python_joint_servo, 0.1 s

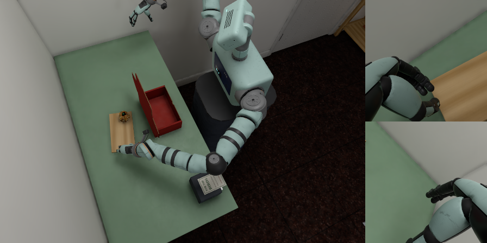R joints 66 134 -47 127 127 -60 39, 388 -405 283, 0 0 -100, 100 0 0, 81, tips 13 -10 103, 18 89 104, 3 90 105. L joints 85 56 -85 82 86 -31 60, 650 131 61, 0 -41 -91, -99 16 -7, 14, tips 13 -29 102, 17 -53 104, 3 -57 104. Torso joints 205. Base. Camera 607 571 1225, -21 -37 -91, -93 36 7
right.servo_j([1.154, 2.340, -0.817, 2.210, 2.224, -1.044, 0.689])
right.gripper.move(0.081)
right.move_thumb(0.013, -0.010, 0.103)
right.move_index(0.018, 0.089, 0.104)
right.move_middle(0.003, 0.090, 0.105)
left.servo_j([1.487, 0.978, -1.488, 1.436, 1.495, -0.533, 1.044])
left.gripper.move(0.014)
left.move_thumb(0.013, -0.029, 0.102)
left.move_index(0.017, -0.053, 0.104)
left.move_middle(0.003, -0.057, 0.104)
torso.move(0.205)
base.move(0.000, 0.000, 0.000)

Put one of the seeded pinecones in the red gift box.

right.servo_j([1.150, 2.336, -0.819, 2.210, 2.217, -1.041, 0.690])
left.servo_j([1.490, 1.056, -1.492, 1.483, 1.598, -0.526, 0.928])
left.gripper.move(0.019)
left.move_thumb(0.012, -0.024, 0.105)
left.move_index(0.017, -0.054, 0.106)
left.move_middle(0.003, -0.056, 0.105)
torso.move(0.206)
